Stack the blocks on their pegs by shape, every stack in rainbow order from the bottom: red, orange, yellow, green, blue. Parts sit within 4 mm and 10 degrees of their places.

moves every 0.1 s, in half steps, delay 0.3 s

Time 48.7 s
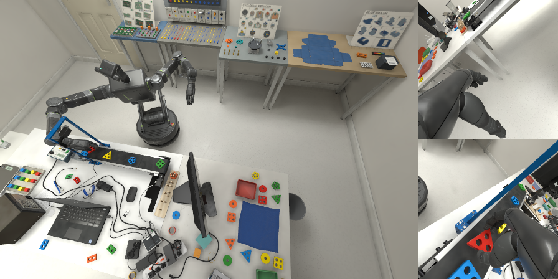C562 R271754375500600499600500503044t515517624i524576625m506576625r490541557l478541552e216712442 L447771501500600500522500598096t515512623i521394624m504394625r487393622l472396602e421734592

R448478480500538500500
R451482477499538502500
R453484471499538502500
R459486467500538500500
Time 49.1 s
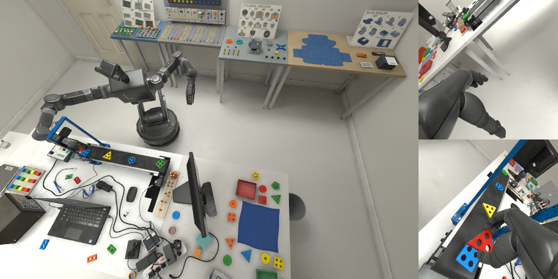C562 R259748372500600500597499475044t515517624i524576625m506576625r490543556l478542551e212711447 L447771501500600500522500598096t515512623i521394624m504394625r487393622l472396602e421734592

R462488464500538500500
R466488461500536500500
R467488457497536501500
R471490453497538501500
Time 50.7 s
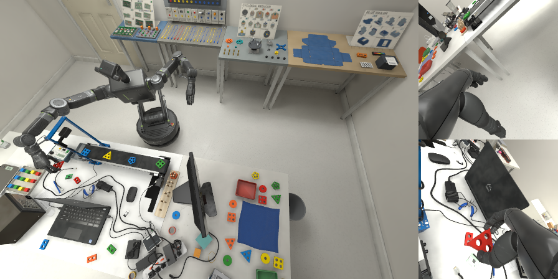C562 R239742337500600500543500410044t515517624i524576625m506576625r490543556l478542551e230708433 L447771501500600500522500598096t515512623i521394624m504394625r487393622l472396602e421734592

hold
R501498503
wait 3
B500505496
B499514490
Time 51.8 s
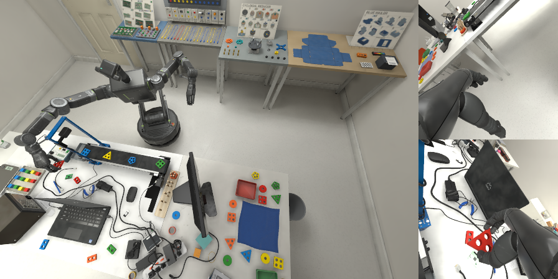C562 R238742340500600500541500409044t515517624i524576625m506576625r490543556l478542551e233708437 L450770498501600500524500597096t515512623i521394624m504394625r487393622l472396602e428734591

B497557459
B497561456
B497565453
B496568451
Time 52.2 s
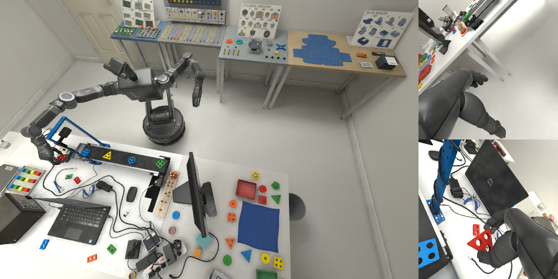C562 R239742355500600500532500405044t515517624i524576625m506576625r490543556l478542551e243708452 L466771491500600500534500594096t515512623i521394624m504394625r487393622l472396602e452734584

B496569451
Ri497491498m502493498 B497570450
B497568451
B497564454
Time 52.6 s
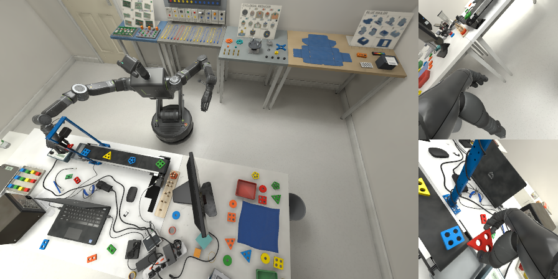C562 R242742375500600500518500402044t515517624i524576625m506576625r490543556l478542551e260708470 L486771477500600500547500588096t515512623i521394624m504394625r487393622l472396602e486734572

B497560457
B497554460
B497547466
B497539472
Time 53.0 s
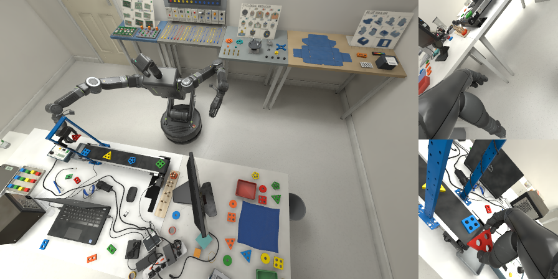C562 R248742394499600500504500400044t515517624i524576625m506576625r490543556l478542551e278708486 L504771460500600500559500581096t515512623i521394624m504394625r487393622l472396602e517734554

B498530478
B498521485
B499511492
B499506497
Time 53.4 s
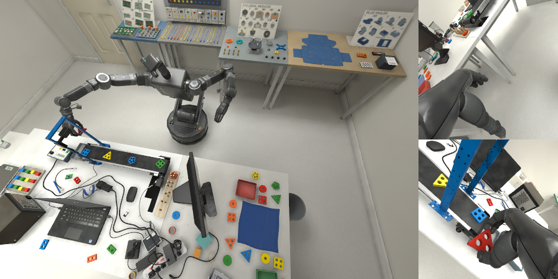C562 R253741406499600500495500400044t515517624i524576625m506576625r490543556l478542551e291708494 L514771449500600500566500575096t515512623i521394624m504394625r487393622l472396602e535734541

B498511497
B497522493
B495534489
B493544486
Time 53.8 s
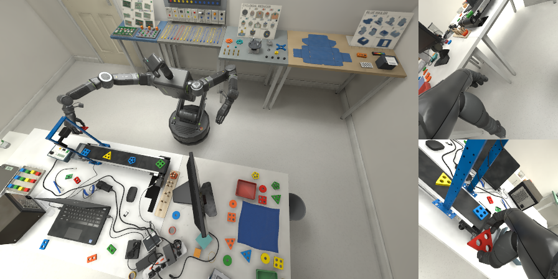C562 R254743408500600500493500400044t515517624i524576625m506576625r490543556l478542551e295708496 L515770447500600499567500574096t515512623i521394624m504394625r487393622l472396602e539734539

B492552483
B491559480
B491563479
B490565479
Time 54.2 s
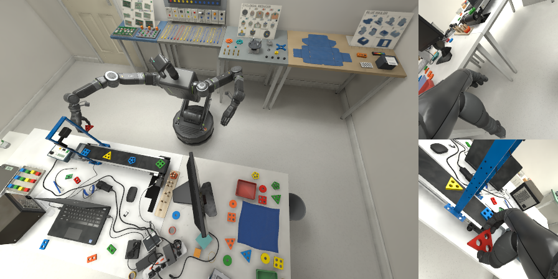C562 R267742412499600500489500401044t515517624i524576625m506576625r490543556l478542551e311708498 L530771440500600499570500571096t515512623i521394624m504394625r487393622l472396602e557734531

B490566479
B491562480
B492556482
B493550484
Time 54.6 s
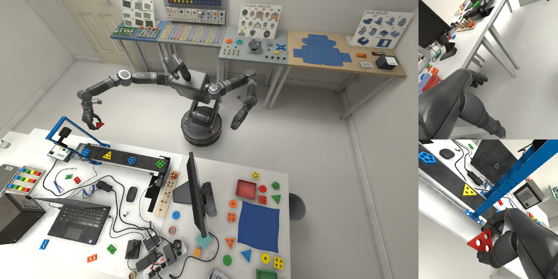C562 R287742417499600500483500402044t515517624i524576625m506576625r490543556l478542551e336708501 L551771429500600499575500566096t515512623i521394624m504394625r487393622l472396602e584734518

B494542486
B495531490
B496519494
B499508498
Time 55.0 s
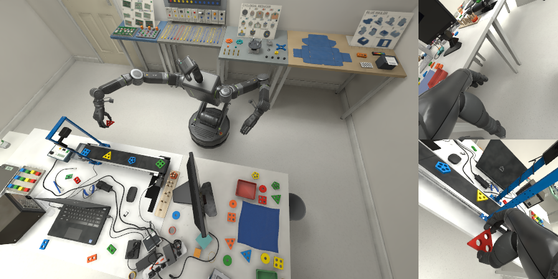C562 R303741420499600500478500403044t515517624i524576625m506576625r490543556l478542551e356708501 L568771418500600500578501563096t515512623i521394624m504394625r487393622l472396602e604734506

B506502506
B516501517
B528503529
B539505540
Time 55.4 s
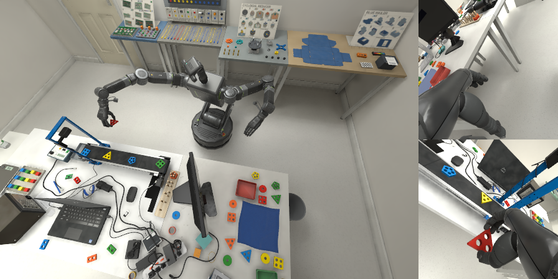C562 R307741420499600499477499403044t515517624i524576625m506576625r490543556l478542551e361708500 L571770417500600499578501562096t515512623i521394624m504394625r487393622l472396602e609734503

B548506550
B555508557
B560509563
B562510565
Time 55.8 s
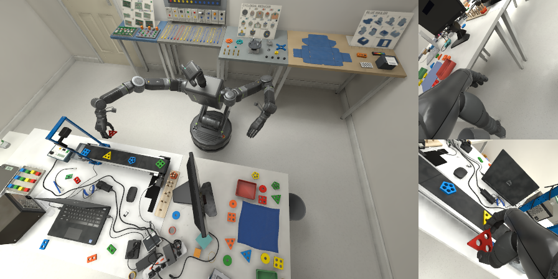C562 R315742384499600500488500401044t515517624i524576625m506576625r490543556l478542551e359708470 L578771411500600499571500571096t515512623i521394624m504394625r487393622l472396602e605734501

B562510565
B560509563
B556508560
B551507554
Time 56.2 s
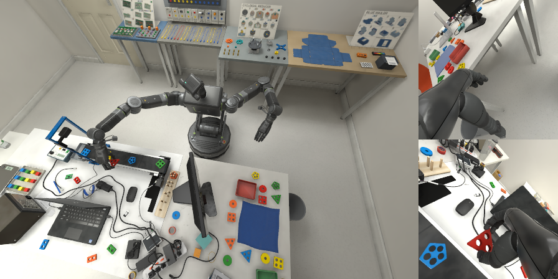C562 R338742326500600500508500400044t515517624i524576625m506576625r490543556l478542551e365708419 L591771403500600500556500583096t515512623i521394624m504394625r487393622l472396602e600734498

B543506545
B533504534
B521503522
B510501511
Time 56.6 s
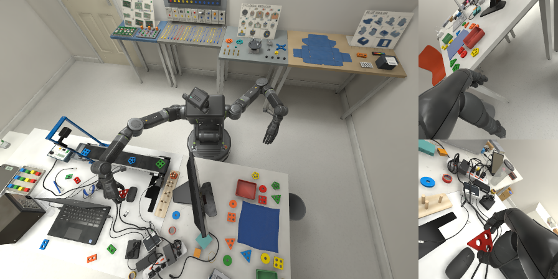C562 R366742282499600500524500403044t515517624i524576625m506576625r490543556l478542551e377708379 L603771399500600500542500591096t515512623i521394624m504394625r487393622l472396602e596734494

hold
hold
hold
hold
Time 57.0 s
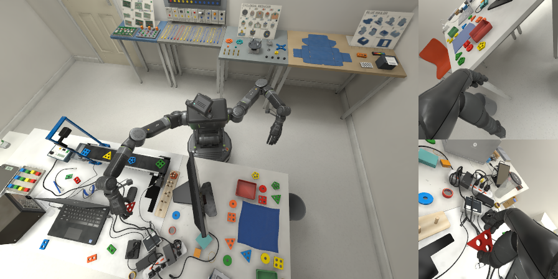C562 R374741272499600500528500404044t515517624i524576625m506576625r490543556l478542551e381707369 L606771399500600499538501593096t515512623i521394624m504394625r487393622l472396602e595734494

hold
hold
hold
hold
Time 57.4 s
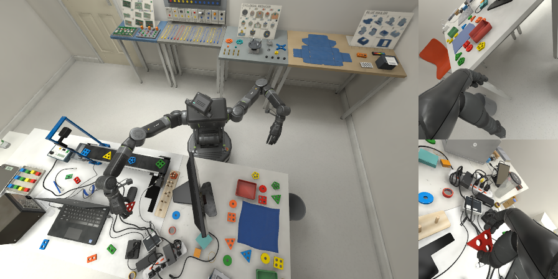C562 R374742272499600500528500404044t515517624i524576625m506576625r490543556l478542551e381708369 L606771399500600500538500593096t515512623i521394624m504394625r487393622l472396602e596734493

hold
R519508512
R542520525501500498500
R560530538
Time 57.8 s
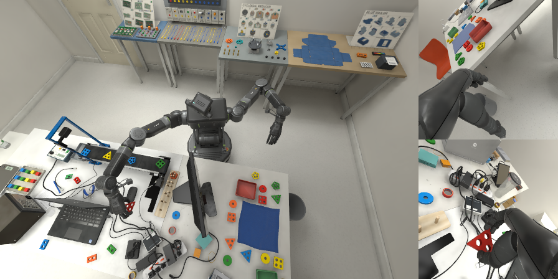C562 R374742272500600500528500404044t515517624i524576625m506576625r490543556l478542551e381708369 L606771399500600500538500593096t515512623i521394624m504394625r487393622l472396602e596734493

R575540546
R585546547
R587548548500500500500
R583550546
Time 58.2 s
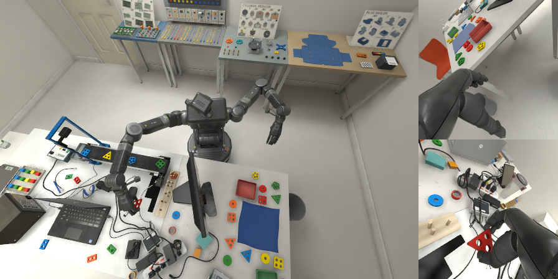C562 R386748279500600500528500404044t515517624i524576625m506576625r490543556l478542551e373705379 L606771399500600500538500593096t515512623i521394624m504394625r487393622l472396602e596734493

R580550548
R575546544501502498500
R567542538
R553534531
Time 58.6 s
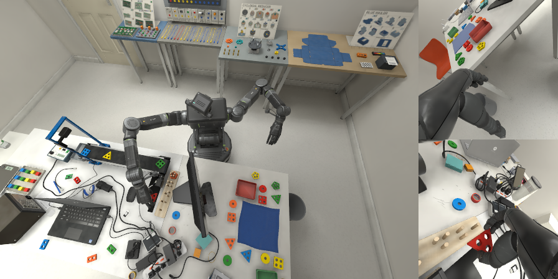C562 R404760289500600500527500404044t515517624i524576625m506576625r490543556l478542551e371701385 L606771399500600500538500593096t515512623i521394624m504394625r487393622l472396602e596734493

R536524522e516482497
R518512513
hold
hold
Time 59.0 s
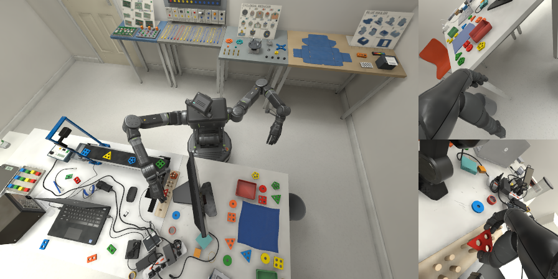C562 R416768295500600500526500404044t515517624i524576625m506576625r490543556l478542551e374697385 L606771399500600500538500593096t515512623i521394624m504394625r487393622l472396602e596734493

hold
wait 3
R497496501
hold
hold
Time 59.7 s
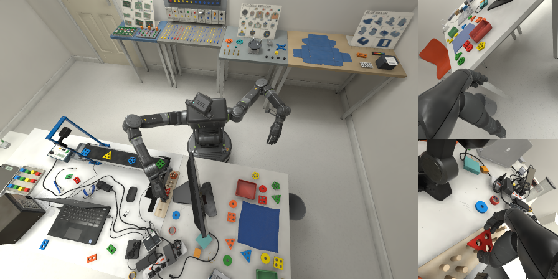C562 R417768296500600500527500404044t515517624i524576625m506576625r490543556l478542551e374697385 L606771399500600500538500593096t515512623i521394624m504394625r487393622l472396602e596734493

hold
R500500500
R498502499
R498504499499500502500
R497506501
R499508502
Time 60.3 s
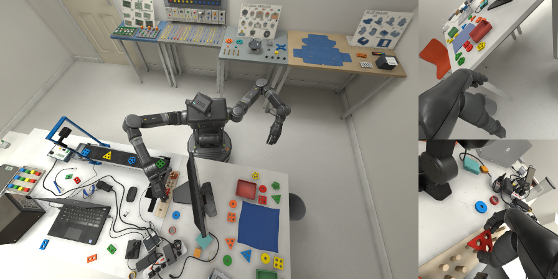C562 R416768296500600500527500404044t515517624i524576625m506576625r490543556l478542551e374697385 L606771399500600500538500593096t515512623i521394624m504394625r487393622l472396602e596734493

R499508502
R499508502
R499510502
R499510502
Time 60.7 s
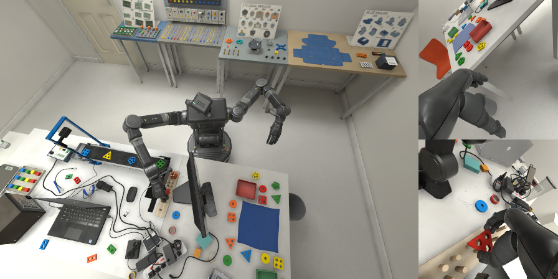C562 R416770295500600500527500404044t515517624i524576625m506576625r490543556l478542551e375697384 L606771399500600500538500593096t515512623i521394624m504394625r487393622l472396602e596734493

R499510502
R499508502
R499508502
R499508502
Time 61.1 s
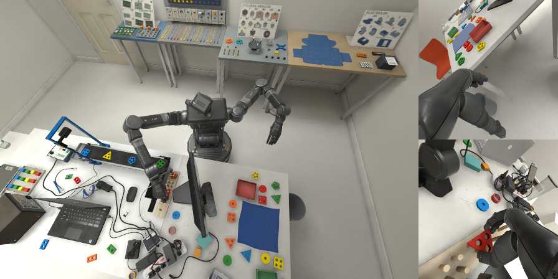C562 R416772295499600500527500404044t515517624i524576625m506576625r490543556l478542551e375697384 L606771399500600500538500593096t515512623i521394624m504394625r487393622l472396602e596734493

R499508502
R499508502
R500510500
R500510500
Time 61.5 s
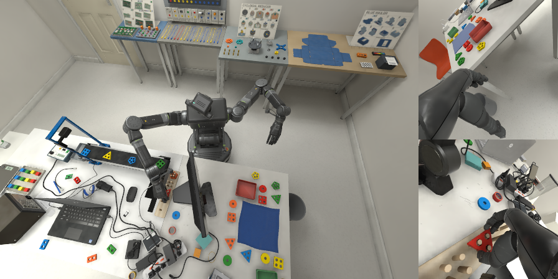C562 R416775295499600500527500404044t515517624i524576625m506576625r490543556l478542551e375698383 L606771399500600500538500593096t515512623i521394624m504394625r487393622l472396602e596734493

R499508502
R499508502
R499508502
R497508501
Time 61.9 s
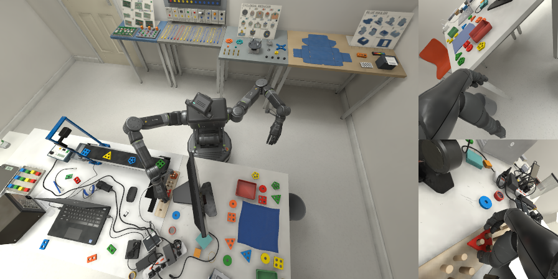C562 R416777295500600500527500404044t515517624i524576625m506576625r490543556l478542551e375698382 L606771399500600500538500593096t515512623i521394624m504394625r487393622l472396602e596734493

R499508502
R499510502
R499510502
R499508502
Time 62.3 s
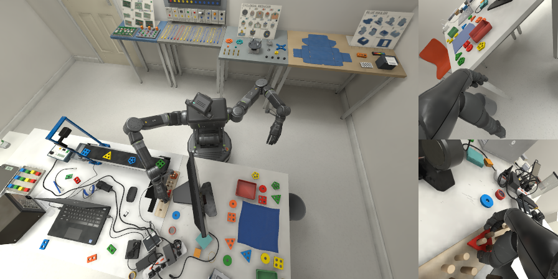C562 R416780295500600500527500404044t515517624i524576625m506576625r490543556l478542551e375699381 L606771399500600500538500593096t515512623i521394624m504394625r487393622l472396602e596734493

R499508502
R499506502
hold
hold
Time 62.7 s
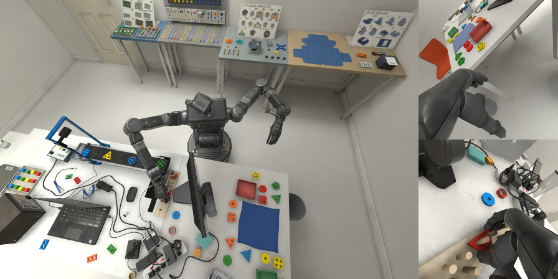C562 R416782295499600500527500404044t515517624i524576625m506576625r490543556l478542551e376699381 L606771399500600500538500593096t515512623i521394624m504394625r487393622l472396602e596734493

hold
Rt501509499i499495500m501496499
Rt500501500i500499500m500499500
Rt500499500i500501500m500501500
Rt500498500i499502500m500502500
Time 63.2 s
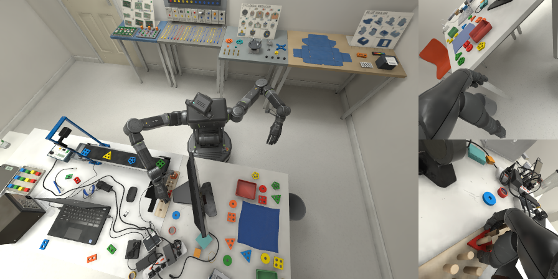C562 R416783295500600500527500404044t515517624i524576625m506576625r490543556l478542551e376699380 L606771399500600500538500593096t515512623i521394624m504394625r487393622l472396602e596734493

Rt500498500i499502500m500502500
R500494500t500498500i499503500m500503500
R500484500t500498500i500503500m500503500
R499466502
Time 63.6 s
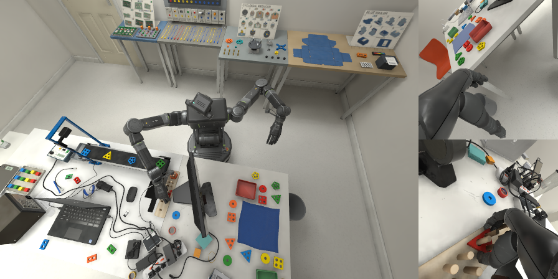C562 R416783295500600500527500404049t515514624i524578625m506578625r490543556l478542551e376699380 L606771399500600500538500593096t515512623i521394624m504394625r487393622l472396602e596734493

R499438502r500499502l500499501
R497418507r500498506l501498505
R487420534500498500500r500499504l501499504
R474438563501496498500r501497504l501498504
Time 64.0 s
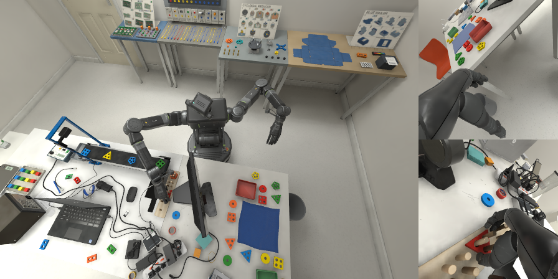C562 R416778295499600500527500404054t515512624i524581625m506581625r490543556l478542551e375698383 L606771399500600500538500593096t515512623i521394624m504394625r487393622l472396602e596734493

R465458585501494498500r501498504l501498503
R461474597502492501500t500501500
R459484602502492501500r500500502l500500502e440548595
R460488600502492501500r499500502e441572593
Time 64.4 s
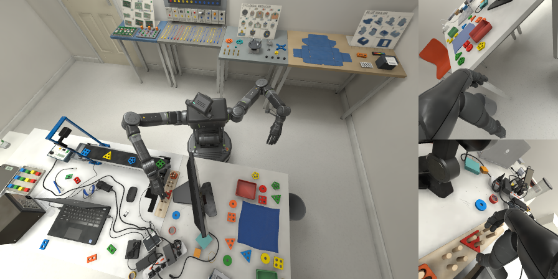C562 R413763304500600499528499404055t515512624i524582625m506581625r490540562l479539556e366698397 L606771399500600500538500593096t515512623i521394624m504394625r487393622l472396602e596734493

R469492580502492501500l500500501e448594568
R477498562502494501500r500501501l500500501e460610538
R480498552502494501500r500501501e468626522
R483496551502494501500e481656493
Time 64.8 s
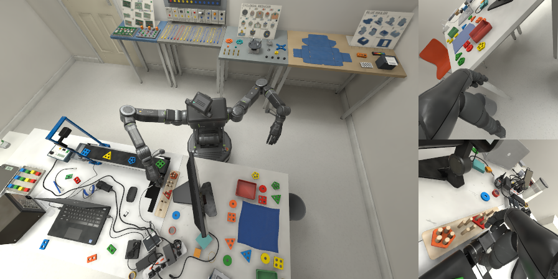C562 R404759325500600499534499406054t515512624i524582625m506581625r490539565l479539558e354714416 L606771399500600499538501593096t515512623i521394624m504394625r487393622l472396602e596734493

R481496555502494501500e503676469
R475498561504494501500
R473498567504494501500
R468498580502494501500e522584509
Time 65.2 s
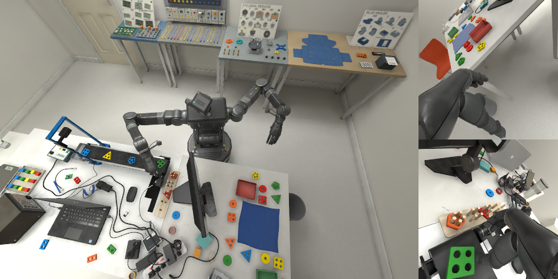C562 R401758336500600499538499408054t515513624i524582625m506581625r490540566l478539559e350748415 L606771399500600499538500593096t515512623i521394624m504394625r487393622l472396602e596734493

R464496595502492501500e518568531
R459496602503492503500e512546547
R459496602503492503500e508532557
R462498595504492501500e507524560
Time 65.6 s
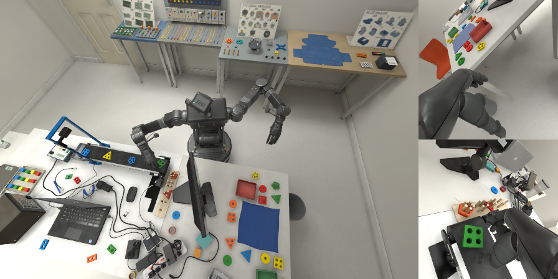C562 R394758352501600499542498409054t515513624i524582625m506581625r490540566l478539559e355769417 L606771399500600499538500593096t515512623i521394624m504394625r487393622l472396602e596734493

R468496584502494501500e506514562
R474496569502496501500e505502560
R481496550e502496552
R488498525e501492532
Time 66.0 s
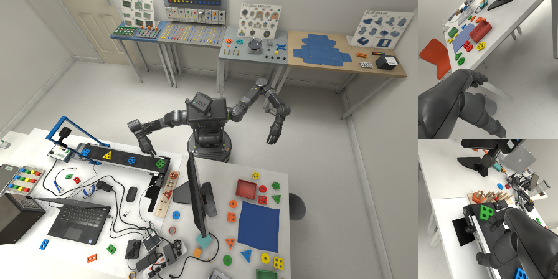C562 R386757373500600499547499412054t515513624i524582625m506581625r490540566l478539559e357776429 L606771399500600499538501593096t515512623i521394624m504394625r487393622l472396602e596734493

hold
hold
hold
R500498500
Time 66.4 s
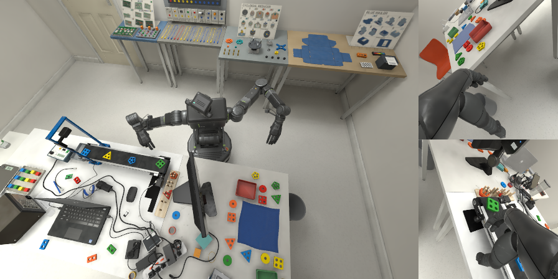C562 R383757382500600499548499412054t515513624i524582625m506581625r490540566l478539559e358775436 L606771399500600499538501593096t515512623i521394624m504394625r487393622l472396602e596734493

hold
B500498500
B499492498
B497482495
B495471492
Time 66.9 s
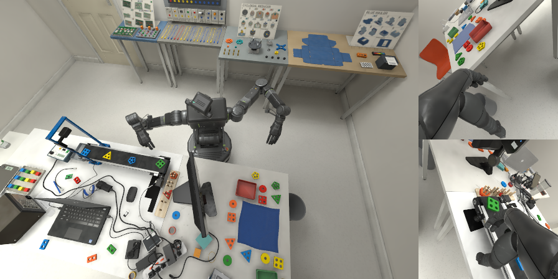C562 R382757382500600500548500412054t515513624i524582625m506581625r490540566l478539559e357775436 L606771399500600499538501593096t515512623i521394624m504394625r487393622l472396602e596734493

B494461489
B492453486
B491446485
B490440483
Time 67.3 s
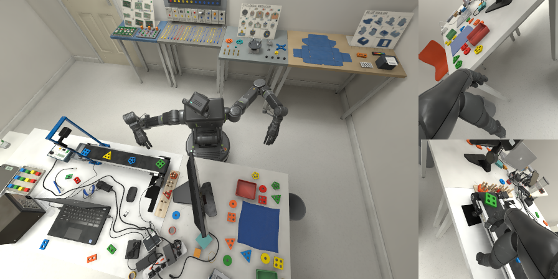C562 R373756384499600500547500412054t515513624i524582625m506581625r490540566l478539559e345775440 L596771398500600499539501592096t515512623i521394624m504394625r487393622l472396602e585734492

R498500499 B490437482
B489434481
B489433482
B488432481
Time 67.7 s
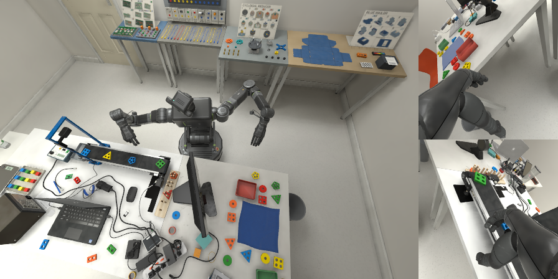C562 R345757393500600500542500409054t515513624i524582625m506581625r490540566l478539559e320775450 L569771396500600499544501590096t515512623i521394624m504394625r487393622l472396602e562734490

B489436482
B490439483
B491445485
B492452486
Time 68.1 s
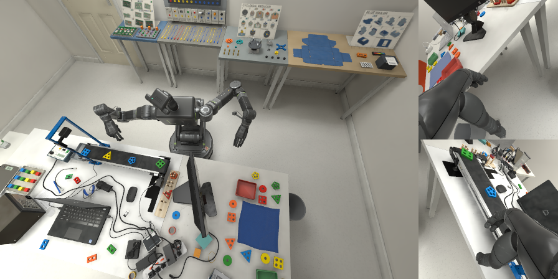C562 R312757405500600500537500407054t515513624i524582625m506581625r490540566l478539559e291775463 L536771395500600499549500587096t515512623i521394624m504394625r487393622l472396602e535734489

B494461488
B495470491
B497479494
B498488497
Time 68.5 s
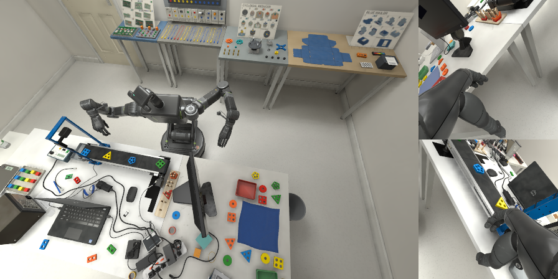C562 R287757415500600500533500406054t515513624i524582625m506581625r490540566l478539559e270775474 L510770396500600499553500585096t515512623i521394624m504394625r487393622l472396602e515734490

B500492502
B500484511
B500470520
B500456528
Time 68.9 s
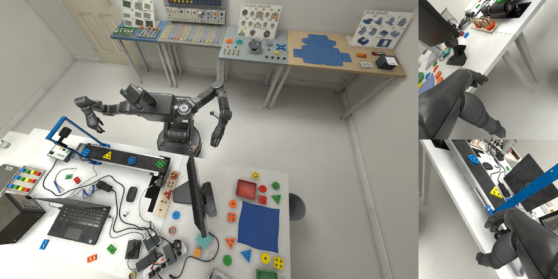C562 R279757419500600500532500405054t515513624i524582625m506581625r490540566l478539559e263775477 L502771396500600499554500584096t515512623i521394624m504394625r487393622l472396602e508734490

B500446533
B500443535
B500446533
B500454529
